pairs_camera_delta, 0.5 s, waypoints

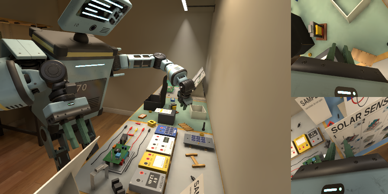R -183 126 466, 40 91 -9, -55 16 -82, 27. L 267 70 1168, 6 67 74, 41 66 -63, 24. Base. Camera 505, 5 -96 -29

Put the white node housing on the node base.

R: position x=+0 y=+0 z=+0 | L: position x=+57 y=-21 z=+70 rotation rx=+2.4 ry=-20.5 rz=-26.4 | base forward=+0 left=+0 turn_left=+0.0
